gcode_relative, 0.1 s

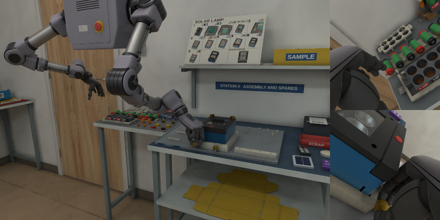R 116 -378 41, 0 0 -100, -6 -100 0, 14, tips 15 32 124, 22 61 126, 5 61 125, -11 40 62, -27 38 56. L 275 360 178, 0 0 -100, -100 0 0, 96, tips 15 12 123, 26 -105 124, 5 -106 125, -16 -106 122, -40 -102 103. Base. Camera -875 -781 451, 85 47 -23, 48 -88 -3

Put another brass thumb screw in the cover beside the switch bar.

T1 G91 G1 X0.0 Y0.0 Z0.0 A0.0 B0.0 C0.0 S0.6
T1 M100 (ring) 0.0 0.5 -1.3
T1 M100 (little) 0.0 0.0 -1.0
